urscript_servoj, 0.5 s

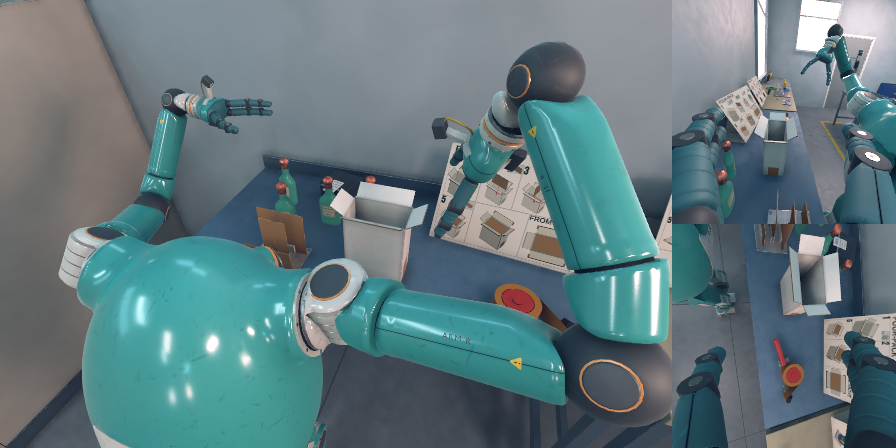R joints 106 130 -46 115 -41 103 -143, 228 -380 1281, 33 27 -90, 94 -15 30, 126, tips 0 -75 146, 12 74 147, -12 74 147. L joints 64 39 5 91 -58 86 -122, 453 108 1285, -12 -99 -7, -99 12 4, 126, tips 0 75 145, 12 -74 147, -12 -74 147. Torso joints 476. Base. Camera -276 -341 1624, 73 24 -64, 27 -96 -5
servoj([1.8414, 2.2652, -0.8111, 2.0114, -0.7099, 1.8003, -2.5014]) # right
rq_move(0) # right
set_thumb([0.000, -0.075, 0.146]) # right
set_index([0.012, 0.074, 0.147]) # right
set_middle([-0.012, 0.074, 0.147]) # right
servoj([1.1226, 0.6795, 0.0865, 1.5885, -1.0091, 1.4936, -2.1232]) # left
rq_move(0) # left
set_thumb([0.000, 0.075, 0.145]) # left
set_index([0.012, -0.074, 0.147]) # left
set_middle([-0.012, -0.074, 0.147]) # left
set_torso([0.476])
set_base([0.000, 0.000, 0.0000])

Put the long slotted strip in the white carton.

servoj([1.8416, 2.2642, -0.8086, 2.0124, -0.7089, 1.8011, -2.4987]) # right
servoj([1.1206, 0.6812, 0.0889, 1.5912, -1.0076, 1.4937, -2.1220]) # left
set_base([0.025, -0.065, -0.0763])
